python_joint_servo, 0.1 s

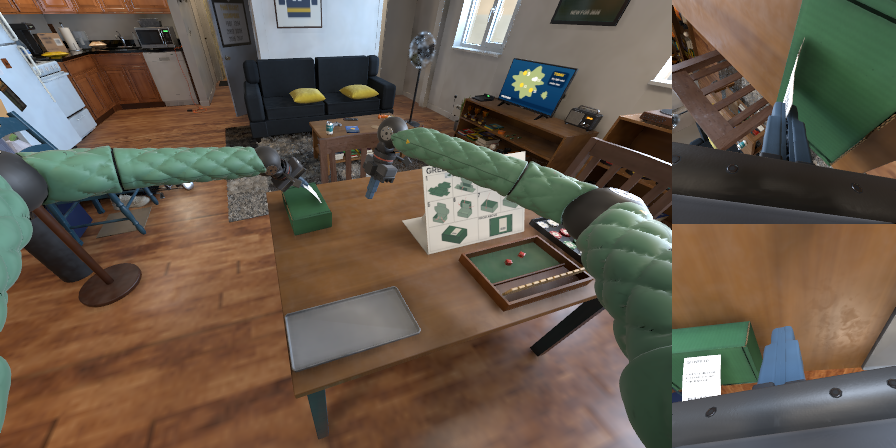R joints 78 36 -76 89 -86 89 -65, 846 -116 179, -12 25 -96, -89 -45 -1, 0. L joints 92 42 -104 95 71 -34 -88, 944 117 160, 55 -44 -71, -26 72 -64, 0. Torso joints 630. Base. Head 0 40. Camera 151 0 647, 76 0 -65, 0 -100 0
right.servo_j([1.358, 0.632, -1.333, 1.559, -1.503, 1.547, -1.136])
right.gripper.move(0.000)
left.servo_j([1.598, 0.728, -1.818, 1.660, 1.242, -0.599, -1.535])
left.gripper.move(0.000)
torso.move(0.630)
base.move(0.000, 0.000, 0.000)
head.move(-0.002, 0.700)

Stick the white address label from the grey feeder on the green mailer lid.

right.servo_j([1.356, 0.534, -1.322, 1.427, -1.492, 1.524, -1.134])
left.servo_j([1.562, 0.749, -1.822, 1.663, 1.209, -0.571, -1.535])
